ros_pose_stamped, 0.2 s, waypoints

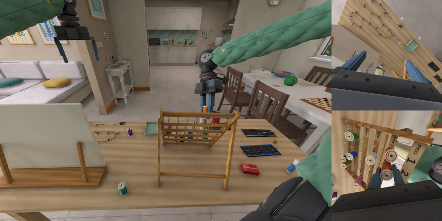R 447 -408 1097, -43 26 -86, -90 -4 44, 29. L 839 6 1277, 0 0 -100, 0 -100 0, 110. Base. Camera 141 -46 1373, 75 -40 -53, -47 -88 0
right_pose: {position: {x: 0.4466, y: -0.4081, z: 1.0972}, orientation: {x: 0.676, y: -0.689, z: -0.253, w: 0.066}}
right_gripper: {position: 0.0291}
left_pose: {position: {x: 0.8387, y: 0.0057, z: 1.2767}, orientation: {x: -1.000, y: 0.000, z: 0.000, w: 0.001}}
left_gripper: {position: 0.1100}
base: {forward: 0.0000, left: 0.0000, turn_left: 0.000}

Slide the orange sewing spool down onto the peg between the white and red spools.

right_pose: {position: {x: 0.4388, y: -0.4016, z: 1.0792}, orientation: {x: 0.677, y: -0.690, z: -0.249, w: 0.065}}
right_gripper: {position: 0.0000}
left_pose: {position: {x: 0.8390, y: 0.0054, z: 1.2766}, orientation: {x: -1.000, y: 0.000, z: 0.000, w: 0.001}}
base: {forward: 0.0003, left: 0.0000, turn_left: 0.000}
